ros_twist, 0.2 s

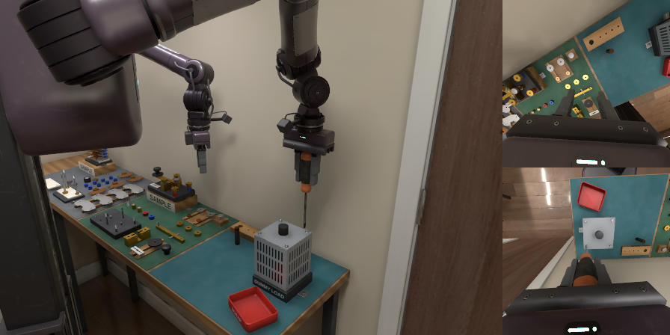R 502 2 311, 0 0 -100, -52 85 0, 29. L 316 342 246, 0 0 -100, -9 -100 0, 44. Base. Camera 116 -721 647, 30 88 -36, 94 -33 -1

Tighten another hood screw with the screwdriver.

right_twist: {linear: {x: 0.042, y: 0.019, z: -0.009}, angular: {x: 0.00, y: -0.03, z: 1.88}}
right_gripper: {position: 0.000}
left_twist: {linear: {x: 0.000, y: 0.000, z: 0.000}, angular: {x: 0.00, y: 0.00, z: 0.00}}
left_gripper: {position: 0.044}
cmd_vel: {linear: {x: 0.000, y: 0.000}, angular: {z: 0.00}}
